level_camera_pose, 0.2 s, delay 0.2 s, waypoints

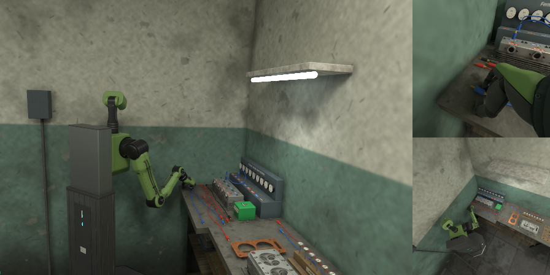R -103 707 1911, -15 90 42, 95 1 32, 14, tips 17 26 107, 17 67 108, 7 43 74, -10 40 66. Base. Camera 1513, 1 16 99, 100 -5 0
R474677728485590542595501532014t500500500i500500500m500500500r500500500 B500500500

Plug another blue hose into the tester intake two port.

R470678726485590542595501531015t500499500r500500499
